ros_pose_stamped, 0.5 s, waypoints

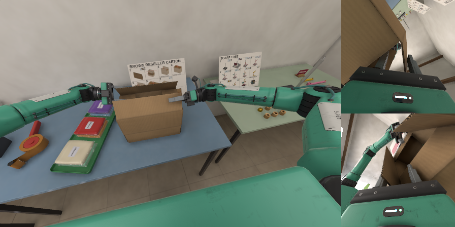R 591 -112 261, 6 99 -13, 66 -14 -74, 54. L 688 110 262, -7 -99 -13, 66 -14 74, 55. Base. Head -11 49. Camera 131 -16 698, 65 -13 -75, -20 -98 0
right_pose: {position: {x: 0.5914, y: -0.1118, z: 0.2608}, orientation: {x: -0.712, y: -0.246, z: -0.253, w: 0.607}}
right_gripper: {position: 0.0541}
left_pose: {position: {x: 0.6877, y: 0.1101, z: 0.2619}, orientation: {x: 0.710, y: 0.243, z: -0.256, w: 0.610}}
left_gripper: {position: 0.0545}
base: {forward: 0.0000, left: 0.0000, turn_left: 0.000}
head: {pan: -0.200, tilt: 0.849}

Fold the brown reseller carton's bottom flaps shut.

right_pose: {position: {x: 0.6046, y: -0.1151, z: 0.2499}, orientation: {x: -0.724, y: -0.211, z: -0.231, w: 0.615}}
right_gripper: {position: 0.0345}
left_pose: {position: {x: 0.6758, y: 0.1119, z: 0.2505}, orientation: {x: 0.723, y: 0.214, z: -0.232, w: 0.615}}
left_gripper: {position: 0.0333}
base: {forward: -0.0001, left: 0.0000, turn_left: 0.000}
